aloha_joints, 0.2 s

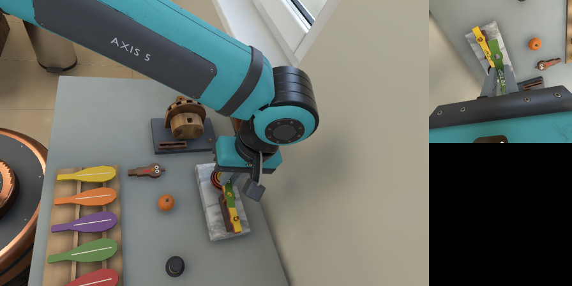R joints 13 12 92 0 76 -102, 754 -159 901, 0 1 -100, -100 3 0, 15. Camera 577 -365 1322, 29 55 -78, 96 -12 27
[0.228, 0.205, 1.603, 0.005, 1.334, -1.772, 0.14]

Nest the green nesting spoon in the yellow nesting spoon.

[0.252, 0.276, 1.572, 0.001, 1.294, -1.930, 0.00]
